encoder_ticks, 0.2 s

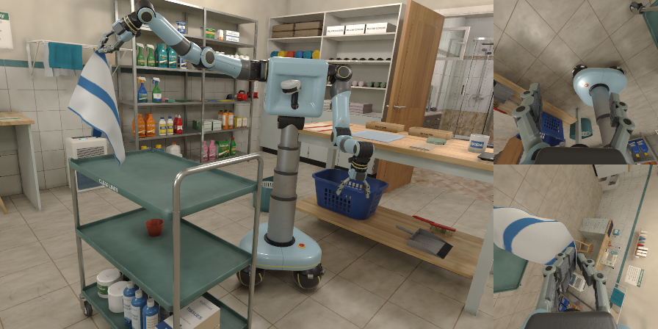R joints 93 41 30 -41 -85 -46, 481 -839 1304, -8 -79 -61, -7 -61 79, 3. L joints 23 0 75 0 -110 0, 450 242 745, -23 0 -97, 0 -100 0, 104. Torso joints 467. Camera 1790 -269 1233, -96 2 -27, 0 100 6
3109,2519,2392,1585,1077,1527,3,2315,2050,2901,2053,799,2048,104,467

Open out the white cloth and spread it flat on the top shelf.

3109,2519,2392,1585,1077,1527,6,2315,2050,2901,2053,799,2048,104,467
